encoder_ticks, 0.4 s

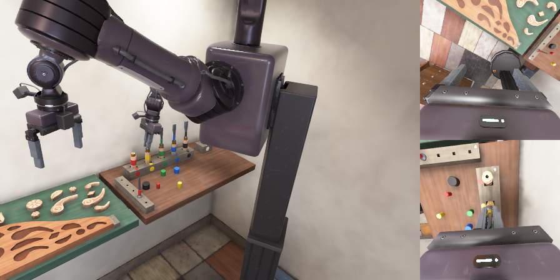R joints 55 47 -68 74 -70 -12 42, 537 -269 143, 8 18 -98, 91 -42 0, 11. L joints 146 55 -143 116 -75 24 140, 427 307 400, 0 0 -100, 0 -100 0, 110. Torso joints 898. Base. Camera -122 764 765, 28 -86 -43, -93 -35 9
2670,2586,1278,2891,1254,1908,2531,11,3713,2678,416,3369,1199,2321,3637,110,898,0,0,2048

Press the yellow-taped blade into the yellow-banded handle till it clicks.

2670,2587,1277,2893,1254,1906,2533,31,3713,2679,416,3369,1199,2320,3638,110,898,0,0,2048
